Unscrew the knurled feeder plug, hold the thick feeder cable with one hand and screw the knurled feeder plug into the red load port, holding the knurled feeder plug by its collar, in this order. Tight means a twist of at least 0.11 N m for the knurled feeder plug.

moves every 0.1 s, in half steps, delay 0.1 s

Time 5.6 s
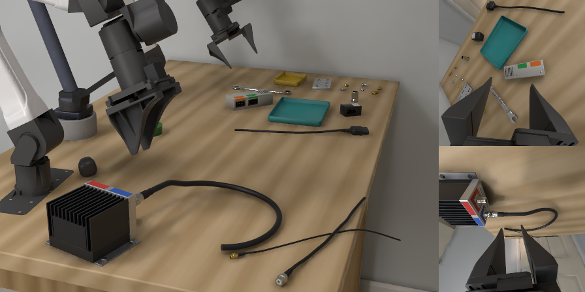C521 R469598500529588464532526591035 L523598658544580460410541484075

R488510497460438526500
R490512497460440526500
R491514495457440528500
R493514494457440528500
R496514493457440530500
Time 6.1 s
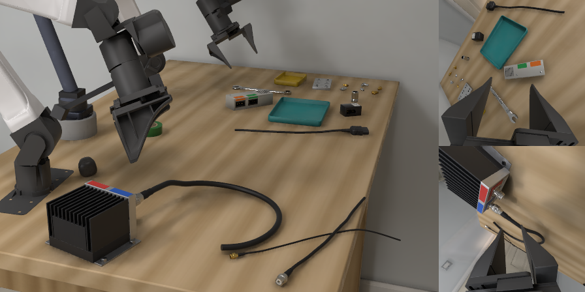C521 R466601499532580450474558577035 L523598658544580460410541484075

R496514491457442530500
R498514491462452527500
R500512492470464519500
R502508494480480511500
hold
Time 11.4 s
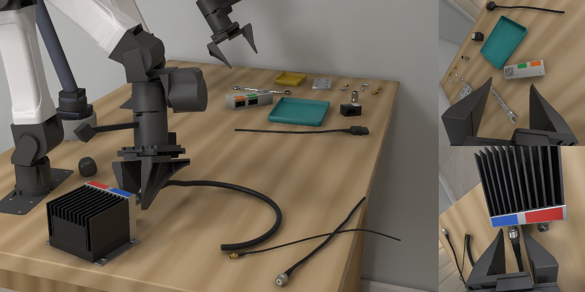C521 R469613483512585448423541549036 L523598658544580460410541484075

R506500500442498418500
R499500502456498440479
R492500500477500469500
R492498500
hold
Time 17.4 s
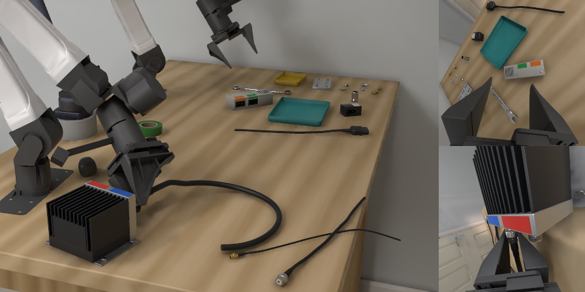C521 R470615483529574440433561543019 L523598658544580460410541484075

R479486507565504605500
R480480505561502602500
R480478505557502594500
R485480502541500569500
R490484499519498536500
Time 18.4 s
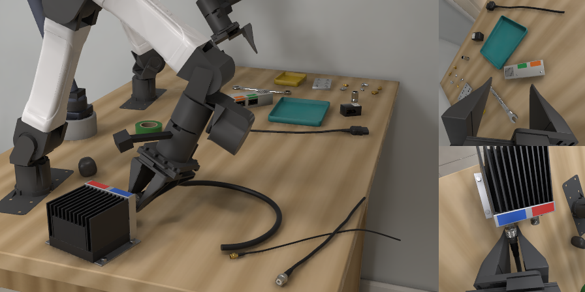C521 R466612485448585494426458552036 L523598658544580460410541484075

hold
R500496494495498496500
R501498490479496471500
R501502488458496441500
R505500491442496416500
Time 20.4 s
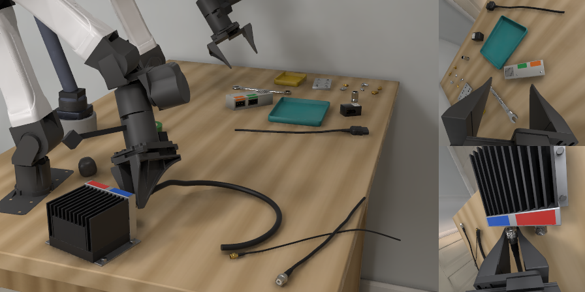C521 R469614484500591460419524554019 L523598658544580460410541484075

R481480503558502601500
R483478502549500586517
R488482499529498554500
R497492497509498519500
R502504494482498474500
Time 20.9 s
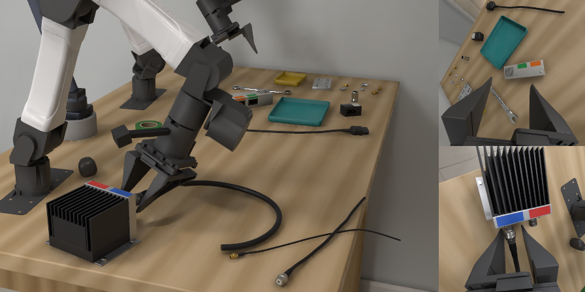C521 R466611485447585492425458551036 L523598658544580460410541484075

R506512491461500439500
R508508492443498414500
R514504494436496402500
R510502494432496399500
R505502495432498401500
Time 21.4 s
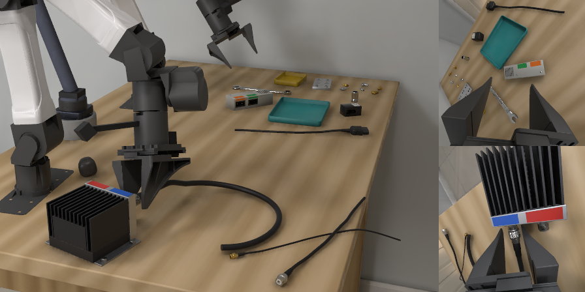C521 R469613483520580444427550546036 L523598658544580460410541484075

R502502499437498410500
R499500502448498426479
R496498501468500456500
R492498500486500482500
R494492498495502496493
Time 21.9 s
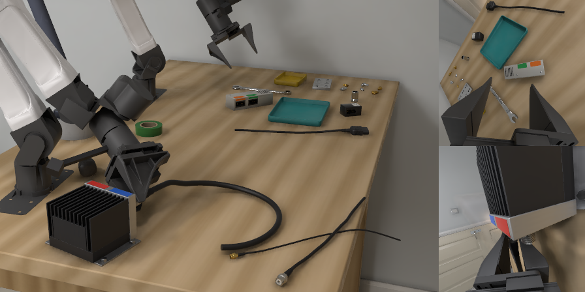C521 R470614483549546426457587525019 L523598658544580460410541484075

R492494498499504504500
R490498497514504531500
R486498498534504559500
R485498500553504585500
R482496504562504598500
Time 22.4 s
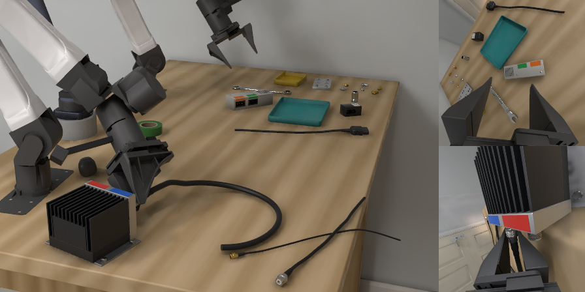C521 R470614483528574439433561543019 L523598658544580460410541484075

R481490503565504605500
R479486502565502605500
R481482503560500599500
R483480502551500586517
R486484498531498554500
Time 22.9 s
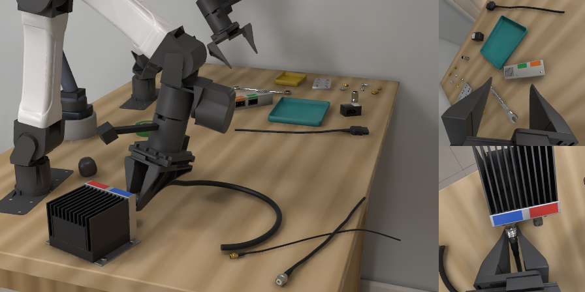C521 R468613485456589489422468554019 L523598658544580460410541484075

hold
R497492495500498506500
R506498493495500495500
R506504493479500469500
R505510495461498439500
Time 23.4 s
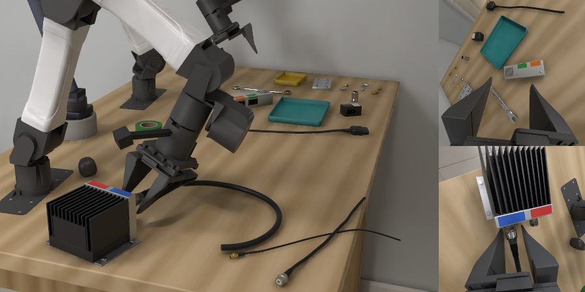C521 R467612484453587489422465552036 L523598658544580460410541484075

R504506493443498414500
R508504492435498404500
R510504494430496400500
R505502495431496402500
R502500499439498411500
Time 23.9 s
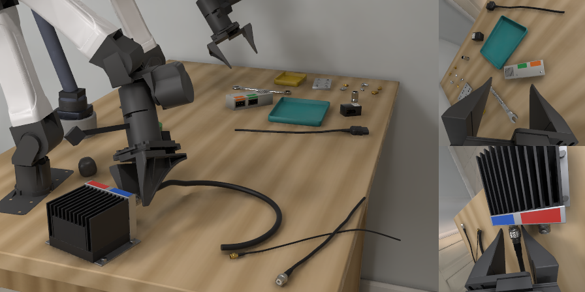C521 R470613483526575439431558543036 L523598658544580460410541484075

R502498501448498424479
R498500501467500454500
hold
R494492498495502496493
R490494497499502504500
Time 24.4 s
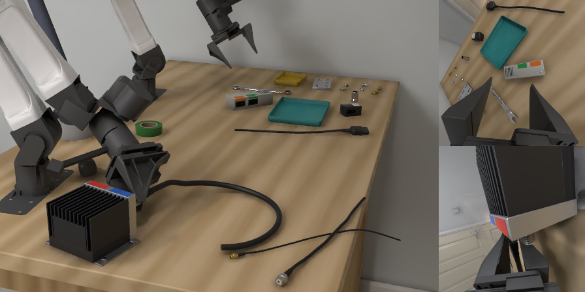C521 R471614483549546426457587525019 L523598658544580460410541484075

R488496497515504529500
R486496498534506559500
R484496500552506585500
R481494501561504597500
R481488503563504602500
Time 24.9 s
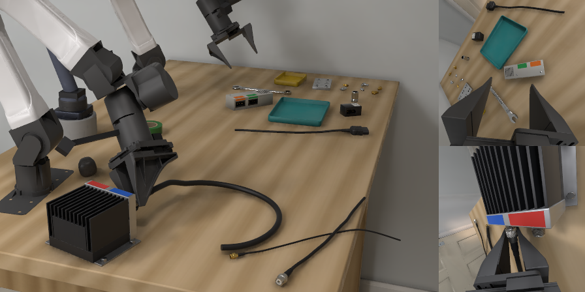C521 R470614484515585449424543550019 L523598658544580460410541484075

R479484502563502604500
R481480503558502599500
R483480502549500586500
R486482498530498556500
hold
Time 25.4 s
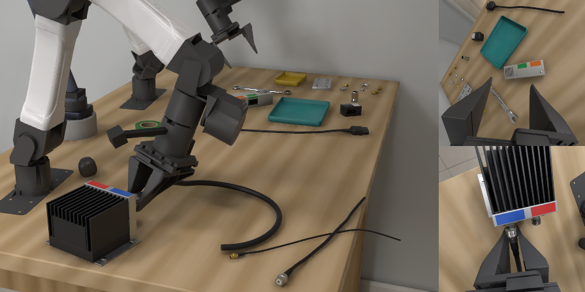C521 R467612485449586493425459552019 L523598658544580460410541484075

hold
hold
R498494493499498504517
hold
hold
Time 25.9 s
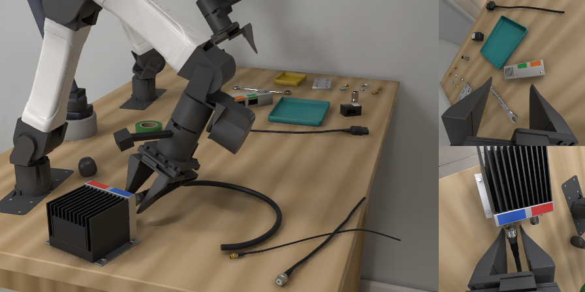C521 R467612485448585494426458552036 L523598658544580460410541484075

hold
R498498493487496486500
R499502489468496458500
R501504490449498428500
R506504491438496408500
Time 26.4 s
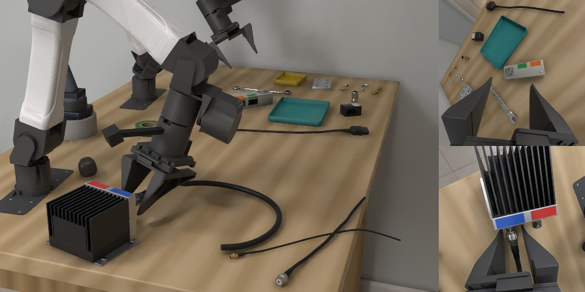C521 R467613483479593470417499556036 L523598658544580460410541484075

R508504492432496401500
R508502494432496401500
R505500497435496405500
R504498501442496416500
R498498501457500438479
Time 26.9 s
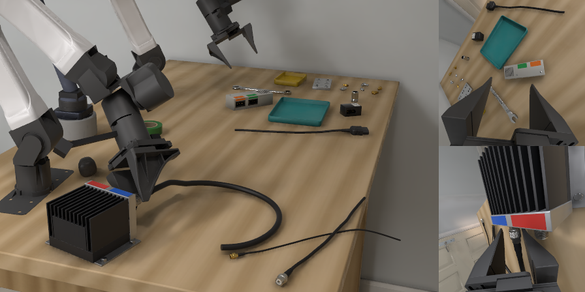C521 R470613482541557429446578532036 L523598658544580460410541484075

R491498502477500469500
hold
R497492497497502497500
R494494498498504499493
hold
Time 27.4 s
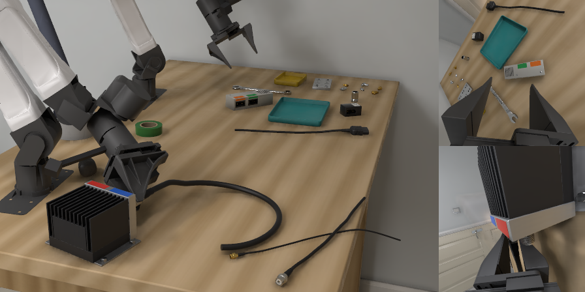C521 R470613483549545426457587525019 L523598658544580460410541484075

R493496496506504516504
R490498497525504544500
R488498499545504570500
R487498501560504591500
R485494502566504601500
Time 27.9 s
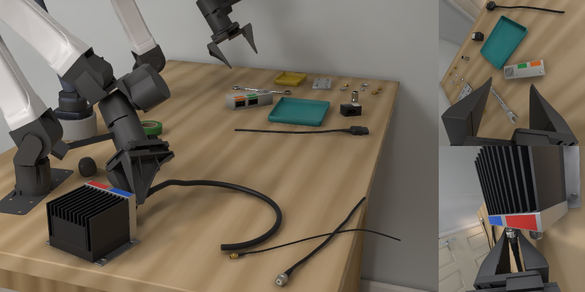C521 R469614483522580443428552546019 L523598658544580460410541484075

R482490504567504605500
R482486504562502600500
R483484502557502594500
R485484500543500572517
R488488499521498539500
